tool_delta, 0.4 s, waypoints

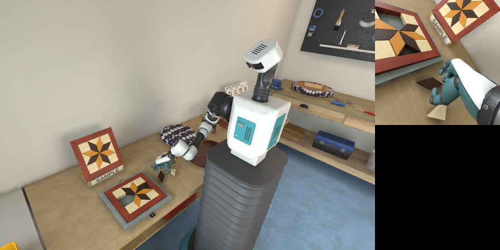R -100 844 919, 0 100 -1, -98 0 19, 25, tips 17 19 107, 16 75 108, 7 44 74, -10 40 66, -22 39 59. Base. Camera 884, 3 48 88, 100 -7 0

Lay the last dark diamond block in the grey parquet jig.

R501501522500500500500t500500500i500500500m500500500r500500499l500500500 B500500500
